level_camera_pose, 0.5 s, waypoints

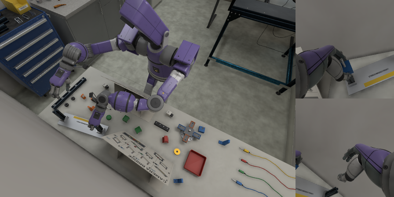R -458 664 437, -29 93 -21, -37 -31 -88, 53, tips 15 13 124, 24 81 125, 6 81 125, -10 40 66. L -338 888 355, -28 96 8, 28 1 96, 35, tips 15 -22 124, 24 -72 125, 6 -72 125, -10 -44 56. Base. Camera 1063, 1 85 52, 100 -1 0
R386666359471593479463469412053t500500500i500500500m500500500r500500500 L415722339472596508528501596035t500500500i500500500m500500500r500500500 B500500500

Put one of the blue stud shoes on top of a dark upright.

L415724339472596507528501596020t502481495i498511498m499508498
